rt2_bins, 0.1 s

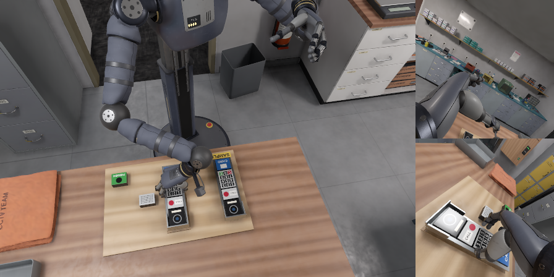R 489 -344 64, 1 0 -100, -39 -92 0, 55, tips 15 12 124, 24 82 125, 6 82 125, -10 40 66, -21 39 60. L 498 50 553, 21 -95 -23, -96 -16 -24, 96, tips 15 12 123, 21 -106 124, 4 -106 125, -13 -107 122, -28 -104 102. Camera 871 -458 1011, -45 30 -84, 54 84 1

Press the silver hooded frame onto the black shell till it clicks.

0 128 128 125 128 129 128 107 128 128 128 128 128 128 128 128 128 128 128 128 128 128 128 128 128 128 128 128 128 0 128 128 128 128 128 128 128 128 128 128 128 128 128 128 128
